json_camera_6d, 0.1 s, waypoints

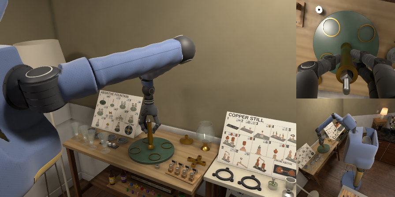R 13 198 1575, 4 95 31, -88 -11 46, 17, tips 0 -21 176, 15 21 178, -15 15 177. Base. Camera 891, -6 -93 -35
{"arm": {"position": [0.013, 0.198, 1.575], "rotation": [-0.467, 0.294, -0.834, -0.883, -0.109, 0.457], "gripper": 0.017, "thumb": [0.000, -0.021, 0.176], "index": [0.015, 0.021, 0.178], "middle": [-0.015, 0.015, 0.177]}, "base": [0.000, 0.000, 0.000]}

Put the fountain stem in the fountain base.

{"arm": {"position": [0.012, 0.206, 1.577], "rotation": [-0.466, 0.295, -0.834, -0.884, -0.108, 0.455], "gripper": 0.003, "thumb": [0.000, -0.003, 0.169], "index": [0.015, 0.009, 0.174], "middle": [-0.015, 0.007, 0.173]}, "base": [0.000, 0.000, 0.000]}
